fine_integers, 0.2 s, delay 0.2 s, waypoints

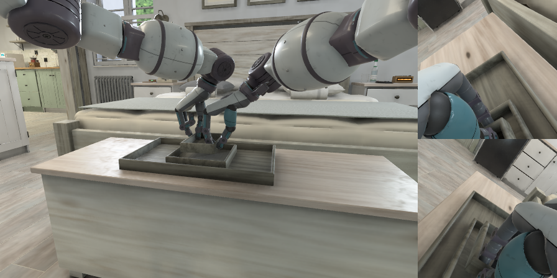R 833 -63 80, 1 13 -99, 1 99 13, 3, tips 22 46 153, 31 69 155, 6 70 154. L 924 37 78, 0 -12 -99, 0 -99 12, 0, tips 22 -48 153, 26 -70 155, 9 -56 79. Camera 136 -235 280, 93 26 -25, 27 -96 -1
83349,-6299,7977,227,31274,2041,283,2159,4638,15252,3050,6925,15479,584,6998,15434,92448,3745,7816,30229,68,-5,0,2232,-4765,15334,2568,-7049,15459,891,-5603,7894

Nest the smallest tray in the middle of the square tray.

83297,-6127,6755,214,31287,2024,0,2541,7566,13997,2908,4917,14611,668,5965,14940,92494,4134,6629,30275,49,-29,81,2731,-7865,14034,2949,-4198,14151,894,-5516,7886
